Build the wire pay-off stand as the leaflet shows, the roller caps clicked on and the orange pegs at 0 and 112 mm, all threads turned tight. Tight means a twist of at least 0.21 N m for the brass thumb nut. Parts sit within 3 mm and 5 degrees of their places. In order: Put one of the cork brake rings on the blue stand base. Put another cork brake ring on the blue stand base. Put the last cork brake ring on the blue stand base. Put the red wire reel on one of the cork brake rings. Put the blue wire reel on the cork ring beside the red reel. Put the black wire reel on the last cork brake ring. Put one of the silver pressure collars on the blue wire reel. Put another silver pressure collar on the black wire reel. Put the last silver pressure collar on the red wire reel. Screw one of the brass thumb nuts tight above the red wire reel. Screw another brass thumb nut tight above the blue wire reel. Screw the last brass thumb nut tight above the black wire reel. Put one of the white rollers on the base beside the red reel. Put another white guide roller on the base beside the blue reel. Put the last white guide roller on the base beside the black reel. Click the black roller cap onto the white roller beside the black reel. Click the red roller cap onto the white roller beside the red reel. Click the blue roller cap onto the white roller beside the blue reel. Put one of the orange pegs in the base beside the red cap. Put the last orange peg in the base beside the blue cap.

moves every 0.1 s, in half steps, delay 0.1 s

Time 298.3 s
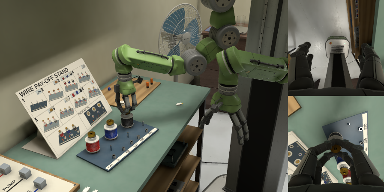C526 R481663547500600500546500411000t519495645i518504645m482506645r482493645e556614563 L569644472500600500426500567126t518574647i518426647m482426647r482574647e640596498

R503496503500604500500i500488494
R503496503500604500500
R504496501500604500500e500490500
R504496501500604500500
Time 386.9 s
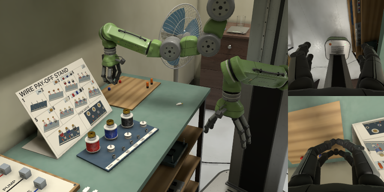C526 R461655608500600500442500419000t518494646i518507646m482513647r482486647e534608591 L575656483500600500426500567126t518574647i518426647m482426647r482574647e647607508

R541504440
R553506423 L504498499
R561510413
R562510411
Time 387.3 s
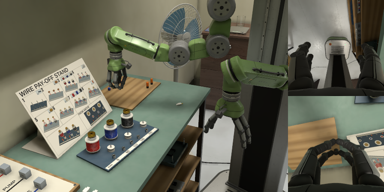C526 R470657594499600500442500419000t518494646i518507646m482513647r482486647e543611585 L576656483500600500426500567126t518574647i518426647m482426647r482574647e647607508

R560510410
R560512410
R562512411e552514477
R562510411
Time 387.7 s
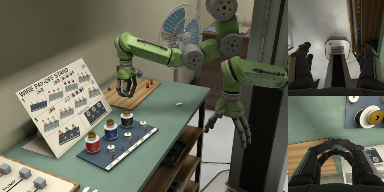C526 R483659575499600501442500419000t518494646i518507646m482513647r482486647e556614578 L576656483500600500426500567126t518574647i518426647m482426647r482574647e647607508

R560510410
R560512410
R558512414
R554512421
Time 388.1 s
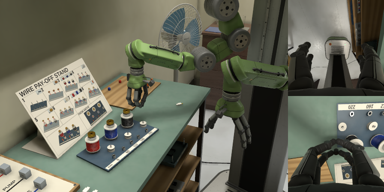C526 R497662554499600501442500419000t518494646i518507646m482513647r482486647e569616574 L576656483500600500426500567126t518574647i518426647m482426647r482574647e647607508

R541524440
R525534462
R513536481
R506530494
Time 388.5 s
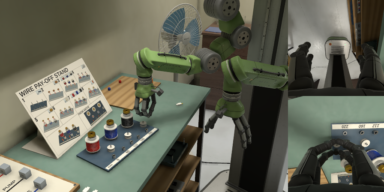C526 R503668545500600501442500419000t518494646i518507646m482513647r482486647e573618574 L576656483500600500426500567126t518574647i518426647m482426647r482574647e647607508

R503516499
hold
hold
hold
hold
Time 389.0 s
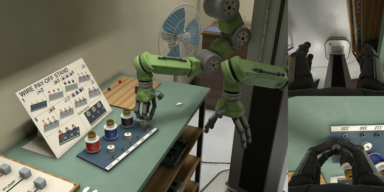C526 R503671544500600500442500419000t518494646i518507646m482513647r482486647e573619574 L576656483500600500426500567126t518574647i518426647m482426647r482574647e647607508

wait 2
R501506503
R499512502
R499512502
R500512500
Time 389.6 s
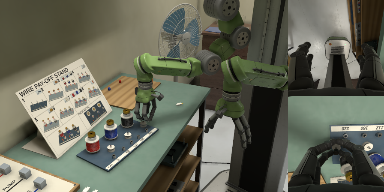C526 R502673544500600500442500419000t518494646i518507646m482513647r482486647e573620574 L576656483500600500426500567126t518574647i518426647m482426647r482574647e647607508

R502512501
R502510501
R502508501
R502508501
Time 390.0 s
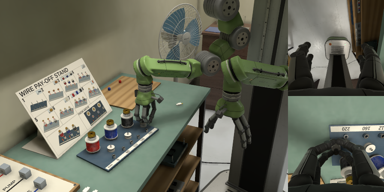C526 R502675544500600500442500419000t518494646i518507646m482513647r482486647e573621574 L576656483500600500426500567126t518574647i518426647m482426647r482574647e647607508

hold
hold
Ri500497499
Rt500499500i500500499m500496498r500504498
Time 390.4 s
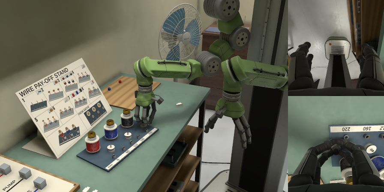C526 R502676544500600500442500419000t518494646i518507646m482513647r482486647e573621574 L576656483500600500426500567126t518574647i518426647m482426647r482574647e647607508

Rt500493500i500506500m500501499r500499499
Rt500489501i500510501m500504500r500496500
R502498501t500490501i500510501m500504500
Rm500504500r500497500
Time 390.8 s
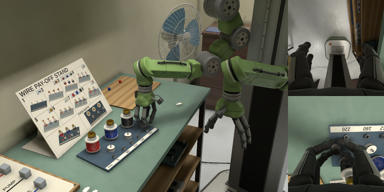C526 R502676544500600500442500419008t518488646i518511646m482515646r482484646e573621574 L576656483500600500426500567126t518574647i518426647m482426647r482574647e647607508

Rm500502500
hold
hold
R502490501
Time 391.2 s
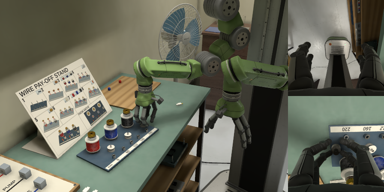C526 R502676544500600500442500419020t518482647i518518646m482518646r482482646e573621574 L576656483500600500426500567126t518574647i518426647m482426647r482574647e647607508

R504482501
R504478501e498498499
R504480499e498498499
R504488501e498496499
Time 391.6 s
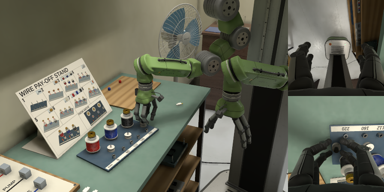C526 R503673544500600500442500419020t518482647i518518646m482518646r482482646e573621574 L576656483500600500426500567126t518574647i518426647m482426647r482574647e647608508

Re498496499
R502498501
hold
Rt500504500i500497500m500498500r500502500
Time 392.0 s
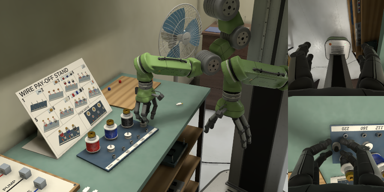C526 R503672544500600500442500419020t518482647i518518647m482518646r482482646e573620574 L576656483500600500426500567126t518574647i518426647m482426647r482574647e647607508

R502500501t500506500i500495500m500495500r500505500
hold
R502500501t500506500i500495500m500495500r500505500
Rt500506500i500495500m500495500r500505500
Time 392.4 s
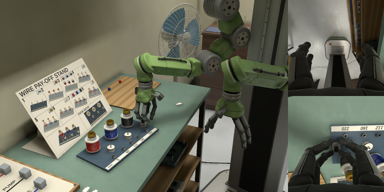C526 R503672544500600500442500419010t518488647i518514647m482514646r482486646e573620574 L576656483500600500426500567126t518574647i518426647m482426647r482574647e647607508

Rt500506500i500495500m500495500r500505500
Rt500506500i500495500m500495500r500505500
Ri500495500m500495500r500505500
Ri500495500m500495500r500505500
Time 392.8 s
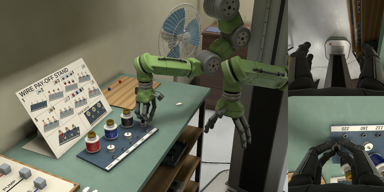C526 R503672544500600500442500419000t518495647i518509647m482509647r482491647e573620574 L576656483500600500426500567126t518574647i518426647m482426647r482574647e647607508

R502500501t500505498i500493498m500495498r500505498
Rm500495498r500505498
R502500501t500504498m500496498r500504498
R502502501t500504498i500494497m500496498r500504498
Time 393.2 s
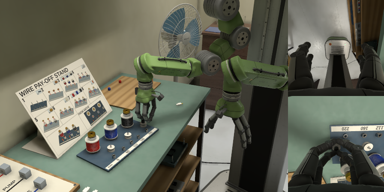C526 R503672544500600500442500419000t518495647i518507648m482506646r482494646e573620574 L576656483500600500426500567126t518574647i518426647m482426647r482574647e647607508

R502506501
R502510501i500494497m500495498r500505498
R502512501t500505498i500493497
R502516501t500504497i500494497
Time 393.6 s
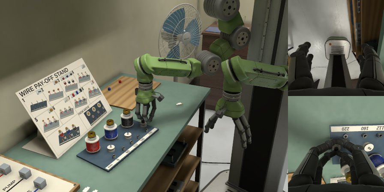C526 R503673544499600500442500419000t518495647i518507647m482506646r482493646e573620574 L576656483500600500426500567126t518574647i518426647m482426647r482574647e647607508

Rt500504498
hold
R501516503
Rt500503498i500495498
Rm500496499r500505499
hold
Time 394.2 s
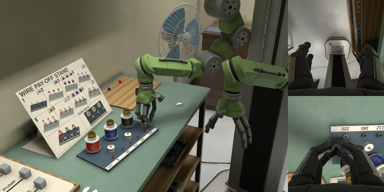C526 R503673544498600500442499419000t518495646i518507647m482506646r482493646e573621574 L576656483500600500426500567126t518574647i518426647m482426647r482574647e647607508

R501510503t500499499i500500499m500501500r500501500
R501504503t500490500i500508500m500509501r500492501
R502498501t500485500i500514500m500514501r500487501
R502494501499500497500m500515501r500485501
Rr500491500
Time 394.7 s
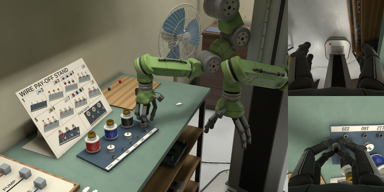C526 R503673544500600500442500419017t518483646i518516646m482514646r482485646e573621574 L576656483500600500426500567126t518574647i518426647m482426647r482574647e647607508

Rm500504500r500497500
Ri500501500
R502502501
R502506501t500501500i500499500m500499500
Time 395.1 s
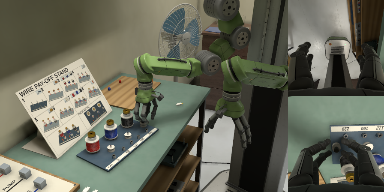C526 R503673544500600500442500419026t518479646i518521647m482521646r482480646e573620574 L576656483500600500426500567126t518574647i518426647m482426647r482574647e647607508

R502510501
R502514501
R502516501
R502510501
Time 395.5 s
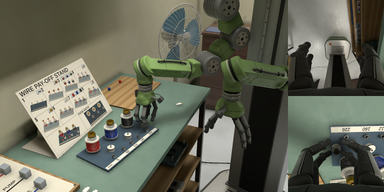C526 R503675544501600500442500419024t518480646i518520647m482520646r482480646e573621574 L576656483500600500426500567126t518574647i518426647m482426647r482574647e647607508

hold
R502500501
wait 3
Rt500504500i500495500m500496500r500505500
hold
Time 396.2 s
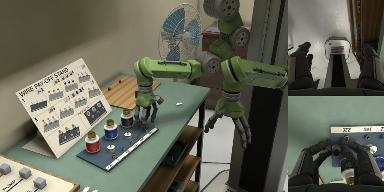C526 R503676544500600500442500419024t518480646i518520647m482520646r482480646e573622574 L576656483500600500426500567126t518574647i518426647m482426647r482574647e647607508

Rt500504500i500495500m500495500r500505500
Rt500504500i500495500m500495500r500505500
Rt500504500i500495500m500495500r500505500
Rt500504500i500495500m500501500r500505500
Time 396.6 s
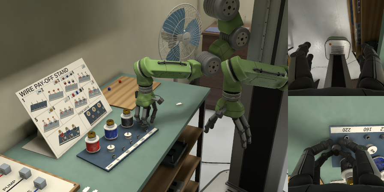C526 R503676544500600500442500419012t518486646i518514647m482516647r482486647e573622574 L576656483500600500426500567126t518574647i518426647m482426647r482574647e647607508

Rt500504501i500495500m500501500r500500499
Rt500504500i500495500r500500499
Rt500505500i500495500
Rt500506500i500495500
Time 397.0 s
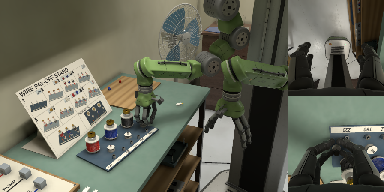C526 R503676544500600500442500419001t518491647i518508647m482517647r482486647e573622574 L576656483500600500426500567126t518574647i518426647m482426647r482574647e647607508

Rt500502499i500497498m500495498r500504499
Rt500505497i500492495m500489496r500510496
R502496501t500501498i500496497m500494498r500505498
R502494501
R502492501
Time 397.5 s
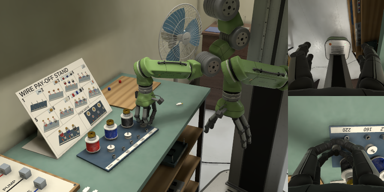C526 R503676544500600500442500419000t518493646i518506646m482515646r482487646e573622574 L576656483500600500426500567126t518574647i518426647m482426647r482574647e647607508

R502490501
R502490501
hold
hold
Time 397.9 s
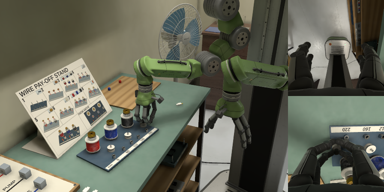C526 R503675544500600500442500419000t518493646i518506646m482515646r482487646e573621574 L576656483500600500426500567126t518574647i518426647m482426647r482574647e647607508

hold
R502490501
R502482501
R502480501t500502499
R502484501r500502500
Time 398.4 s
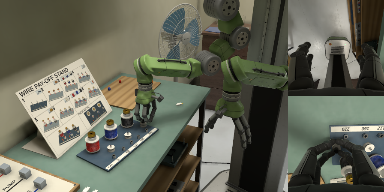C526 R503673544500600500442500419000t518493646i518506646m482512645r482490645e573620574 L576656483500600500426500567126t518574647i518426647m482426647r482574647e647607508

hold
R502496501t500503501i500498501m500498502r500500502
Rr500501502
Rm500498501r500502501
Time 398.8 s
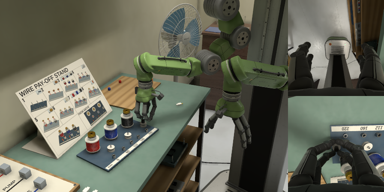C526 R503671544500600500442500419000t518493646i518506646m482510645r482491645e573619574 L576656483500600500426500567126t518574647i518426647m482426647r482574647e647607508

Rm500495500r500504500
Rt500504498i500495498m500497499r500502499
Rt500505498i500493497m500495498r500504498
Rt500501499i500497498m500500499r500500499
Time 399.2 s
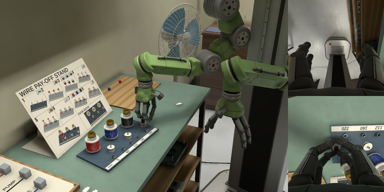C526 R503671544500600500442500419000t518494647i518507648m482507646r482493646e573619574 L576656483500600500426500567126t518574647i518426647m482426647r482574647e647607508

R502500501t500492499i500507499m500508500r500492500
R502508501t500487499i500513499m500513500r500487500
R502518501t500488500i500513500r500488501
R502520501
R502514501
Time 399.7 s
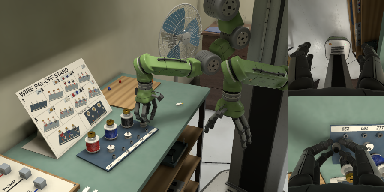C526 R503674544501600500442500419020t518482647i518518647m482518646r482482646e573621574 L576656483500600500426500567126t518574647i518426647m482426647r482574647e647607508

R502508501t500499500
R502506501
hold
hold
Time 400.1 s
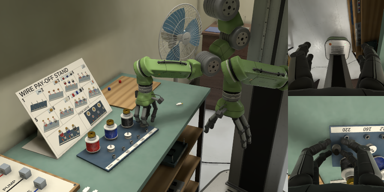C526 R503676544500600500442500419024t518480647i518520647m482520646r482480647e573621574 L576656483500600500426500567126t518574647i518426647m482426647r482574647e647607508

hold
Rt500505500i500494500m500496501r500505500
hold
Rt500505500m500495500r500505500
Rt500505500i500494500m500494500r500506500
